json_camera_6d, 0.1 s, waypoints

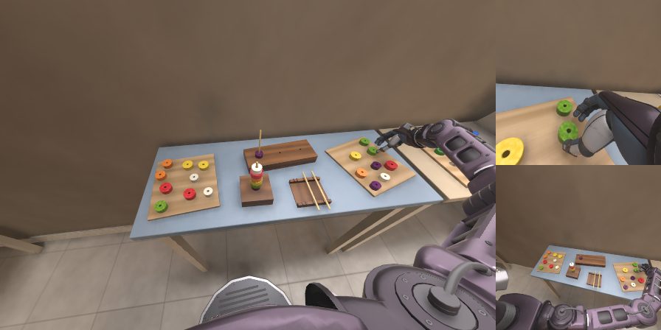R 511 -73 643, -34 47 81, 46 -67 58, 39, tips 12 14 105, 20 65 106, 6 65 106, -8 34 55, -18 33 50. Base. Camera 1352, 0 -65 -76
{"arm": {"position": [0.511, -0.073, 0.643], "rotation": [-0.824, -0.567, -0.012, 0.455, -0.674, 0.582], "gripper": 0.039, "thumb": [0.012, 0.014, 0.105], "index": [0.020, 0.065, 0.106], "middle": [0.006, 0.065, 0.106], "ring": [-0.008, 0.034, 0.055], "little": [-0.018, 0.033, 0.050]}, "base": [0.000, 0.000, 0.000]}

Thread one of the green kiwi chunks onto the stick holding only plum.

{"arm": {"position": [0.512, -0.070, 0.644], "rotation": [-0.832, -0.554, -0.011, 0.445, -0.681, 0.582], "gripper": 0.038, "thumb": [0.012, 0.014, 0.105], "index": [0.020, 0.065, 0.106], "middle": [0.005, 0.065, 0.106], "ring": [-0.008, 0.034, 0.055], "little": [-0.018, 0.034, 0.049]}, "base": [0.000, 0.000, 0.000]}
